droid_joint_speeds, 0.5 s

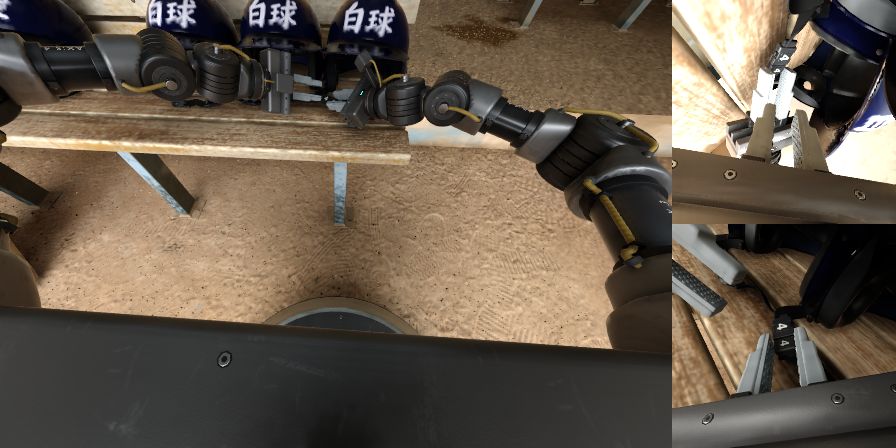R joints 78 21 -82 88 -23 -18 -119, 700 45 33, 59 71 -38, 80 -46 38, 22. L joints 101 40 -111 100 -8 1 -147, 661 89 79, 49 -78 -39, 57 -5 82, 18. Torso joints 144. Head 4 59. Camera 118 5 394, 51 3 -86, 7 -100 0

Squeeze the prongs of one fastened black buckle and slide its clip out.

[0.02, 0.09, -0.14, -0.07, 0.29, 0.36, -0.71, 1.00, 0.00, 0.00, 0.00, 0.00, 0.00, 0.00, 0.00, 0.84, 0.000, 0.00, 0.00]
